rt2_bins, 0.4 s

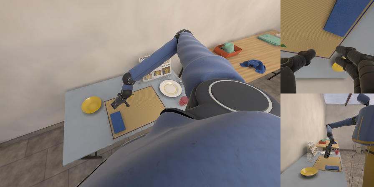R 564 -119 149, 36 26 -89, -19 96 21, 48, tips 0 -40 177, 15 30 178, -15 31 178. Base. Head -36 55. Camera 115 -49 912, 46 -33 -82, -58 -81 0

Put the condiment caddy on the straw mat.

0 168 89 146 130 108 164 204 128 132 127 128 126 127 128 125 127 128 128 128 128 128
